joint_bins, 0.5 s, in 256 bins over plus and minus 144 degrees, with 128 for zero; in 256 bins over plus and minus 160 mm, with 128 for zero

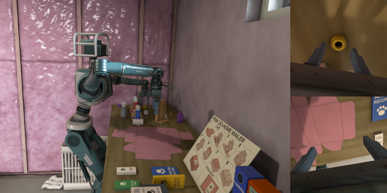R joints -26 122 26 94 118 -84 17, 434 -416 1081, 0 0 -100, 0 -100 0, 110. L joints 60 70 -62 57 -98 84 48, 446 608 871, 0 0 -100, 89 -46 0, 57. Torso joints 390. Base. Camera 283 -1680 1424, 7 98 -21, 100 -6 4

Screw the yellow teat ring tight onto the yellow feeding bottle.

128 128 128 128 128 128 128 255 127 127 128 126 128 126 127 133 128 128 128 128
